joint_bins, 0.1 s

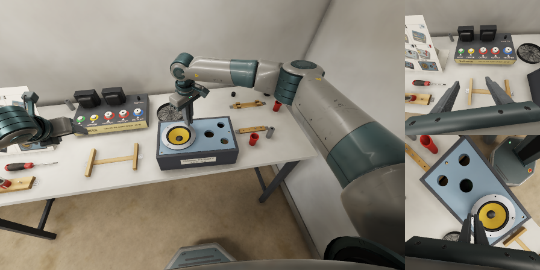R joints 80 12 -90 78 -99 86 -155, 660 -6 150, 0 -1 -100, -65 76 0, 8. L joints 59 73 -70 127 -137 75 72, 585 425 211, 56 14 -82, 24 -97 0, 78. Torso joints 805. Base. Camera 131 -6 723, 61 -7 -79, -11 -99 0

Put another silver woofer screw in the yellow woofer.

127 128 128 128 128 127 128 0 128 128 128 128 128 128 128 155 128 128 128 128
